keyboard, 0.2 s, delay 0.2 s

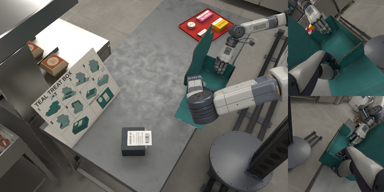R 474 1131 1017, 0 100 0, -51 0 -86, 38, tips 16 37 124, 19 92 127, 4 89 127, -13 81 122, -27 89 109. L 296 1147 821, -6 99 -8, -50 -10 -86, 23, tips 16 -44 122, 21 -58 121, 3 -107 125, -12 -102 122, -28 -82 109. Base. Camera 2010, 0 81 58, 100 0 0

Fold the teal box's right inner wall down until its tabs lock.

R> x24 index 0 -2 0 ring 0 -1 1 L> x15
